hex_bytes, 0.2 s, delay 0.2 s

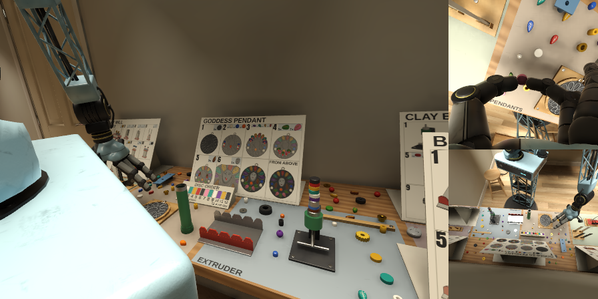R -394 292 692, 6 99 11, 100 -5 -8, 12, tips 0 -21 157, 30 111 167, 0 15 160, -30 111 167. Camera 1141, -2 26 97, 100 8 0

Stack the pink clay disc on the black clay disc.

6C1A4E73782782E6C9F1A800800800800800800800800800800800800
